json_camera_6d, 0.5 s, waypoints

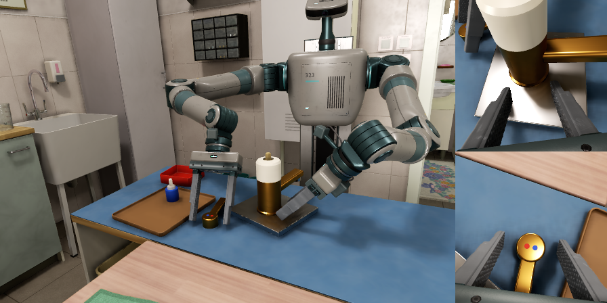R -45 165 767, -11 97 -23, -95 -3 31, 78. L 150 140 765, -52 61 59, 56 -28 78, 57. Base. Camera 400, -6 -95 -30
{"right": {"position": [-0.045, 0.165, 0.767], "rotation": [-0.290, -0.255, -0.922, -0.951, -0.033, 0.308], "gripper": 0.078}, "left": {"position": [0.150, 0.140, 0.765], "rotation": [-0.646, -0.738, 0.196, 0.556, -0.278, 0.783], "gripper": 0.057}, "base": [0.000, 0.000, 0.000]}

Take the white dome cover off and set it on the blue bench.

{"right": {"position": [-0.047, 0.129, 0.755], "rotation": [-0.272, -0.263, -0.926, -0.957, -0.025, 0.288], "gripper": 0.078}, "left": {"position": [0.150, 0.155, 0.771], "rotation": [-0.653, -0.728, 0.207, 0.556, -0.276, 0.784], "gripper": 0.058}, "base": [0.000, 0.000, 0.000]}
